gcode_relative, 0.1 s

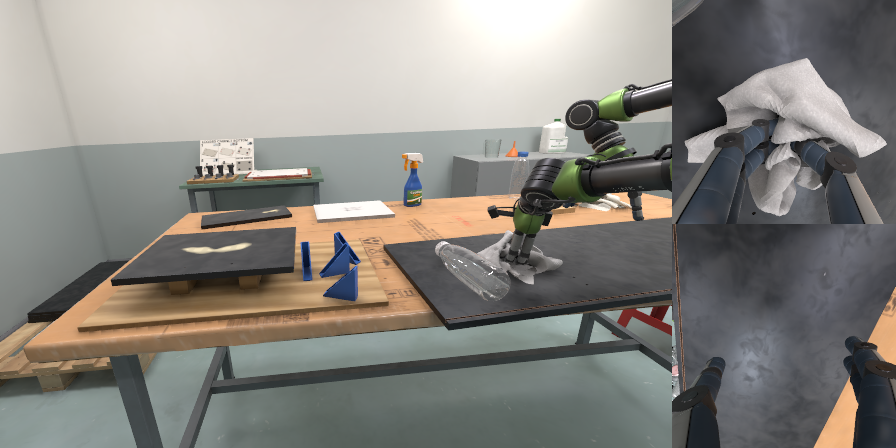R 659 -179 132, 0 0 -100, 100 0 0, 126, tips 0 -75 146, 12 74 147, -12 74 147. L 711 66 35, 22 -9 -97, 59 -78 21, 0, tips 0 7 146, 12 -6 147, -12 -6 147. Base. Camera 275 771 367, 85 -43 -31, -47 -88 -3

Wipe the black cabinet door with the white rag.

G4 P0
